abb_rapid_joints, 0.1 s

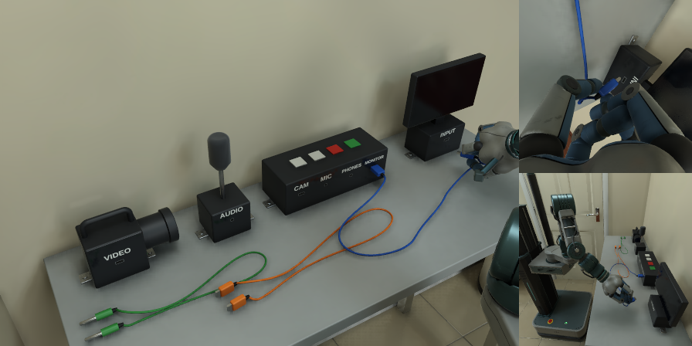R joints 24 36 20 128 -34 -6 -25, 591 -350 78, 74 -18 -65, 56 -36 74, 3, tips 0 -19 160, -15 0 130, 0 3 149, 23 0 97. Torso joints 512. Base. Camera -98 526 785, 72 -34 -60, -44 -90 -2
MoveAbsJ [24.1,35.7,19.5,128.3,-33.9,-5.8,-25.2], vmax, fine, tool0;
g_MoveTo 3.2;
Set_thumb [0.0,-19.3,160.0];
Set_index [-14.9,0.0,129.5];
Set_middle [0.0,2.9,149.0];
Set_ring [22.6,0.0,96.9];
Set_torso [512.2];
Set_base [0.0,0.0,0.0];

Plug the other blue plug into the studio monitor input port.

MoveAbsJ [18.3,37.9,21.5,131.9,-28.1,-21.6,-23.2], vmax, fine, tool0;
g_MoveTo 0.0;
Set_thumb [0.0,1.4,149.4];
Set_index [-17.2,0.0,126.7];
Set_middle [0.0,-14.7,135.2];
Set_ring [23.4,0.0,98.3];
